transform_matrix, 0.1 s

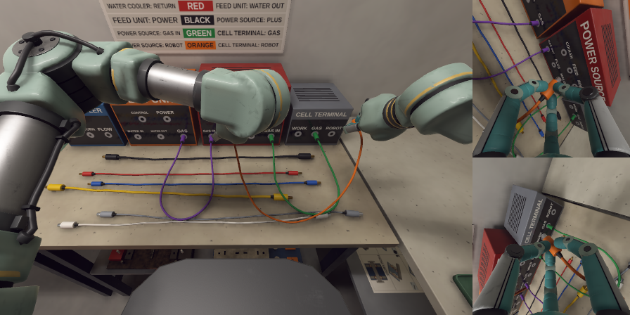R 525 -317 231, 73 -13 -67, -66 13 -74, 10, tips 0 -10 144, 14 6 146, -13 6 146. L 511 13 234, 72 15 -68, 67 14 73, 12, tips 0 12 145, 14 -7 146, -14 -7 146. Base. Head 0 45. Camera 108 -2 527, 71 0 -71, 0 -100 0
right matrix: -0.181 -0.662 0.727 0.525 -0.983 0.126 -0.130 -0.317 -0.006 -0.739 -0.674 0.231; gripper: 0.010; thumb: 0.000 -0.010 0.144; index: 0.014 0.006 0.146; middle: -0.013 0.006 0.146
left matrix: -0.208 0.666 0.716 0.511 0.978 0.140 0.154 0.013 0.002 0.733 -0.681 0.234; gripper: 0.012; thumb: 0.000 0.012 0.145; index: 0.014 -0.007 0.146; middle: -0.014 -0.007 0.146
base: 0.000 0.000 0.000
head: -0.001 0.780

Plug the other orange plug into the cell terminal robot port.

right matrix: -0.069 -0.666 0.743 0.529 -0.998 0.045 -0.051 -0.349 0.000 -0.745 -0.667 0.233; gripper: 0.000; thumb: 0.000 -0.005 0.142; index: 0.001 -0.001 0.139; middle: 0.000 0.000 0.139
left matrix: -0.087 0.679 0.729 0.520 0.996 0.063 0.060 -0.057 -0.005 0.731 -0.682 0.236; gripper: 0.000; thumb: 0.000 0.012 0.144; index: -0.001 -0.004 0.139; middle: 0.001 -0.005 0.139
